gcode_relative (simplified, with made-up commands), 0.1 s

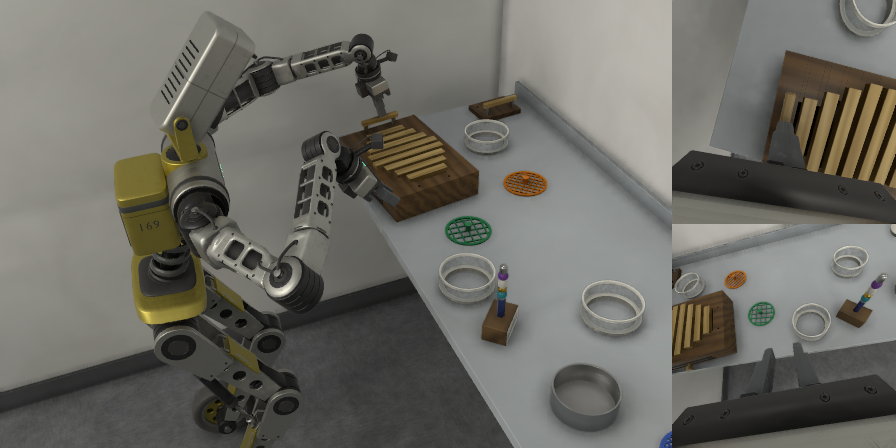R 440 -240 250, 67 6 -74, 9 -100 0, 26. L 593 312 132, 22 3 -97, 15 -99 0, 0. Base. Camera 67 -1477 1174, 16 78 -61, 96 -26 -8

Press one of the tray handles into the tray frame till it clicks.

T2 G91 G1 X0.1 Y-0.1 Z-4.0
